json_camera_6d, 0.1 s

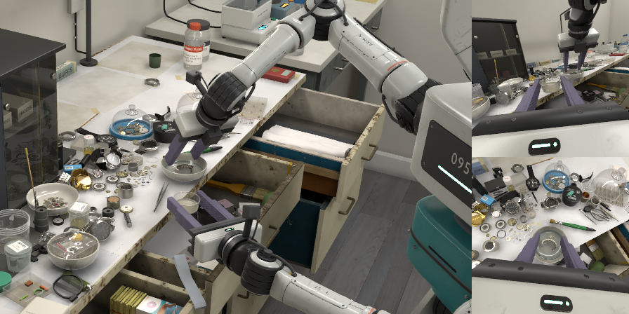R -117 -3 1738, -38 48 79, 83 -20 53, 54. L -95 86 1524, -54 -43 73, 84 -18 51, 53. Camera 850, 8 -88 -46
{"right": {"position": [-0.117, -0.003, 1.738], "rotation": [-0.412, -0.852, 0.323, 0.826, -0.200, 0.527], "gripper": 0.054}, "left": {"position": [-0.095, 0.086, 1.524], "rotation": [0.088, -0.885, -0.458, 0.839, -0.182, 0.512], "gripper": 0.053}}

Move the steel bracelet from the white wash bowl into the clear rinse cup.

{"right": {"position": [-0.118, 0.006, 1.744], "rotation": [-0.415, -0.852, 0.320, 0.822, -0.199, 0.534], "gripper": 0.054}, "left": {"position": [-0.095, 0.086, 1.523], "rotation": [0.088, -0.885, -0.458, 0.839, -0.182, 0.512], "gripper": 0.049}}
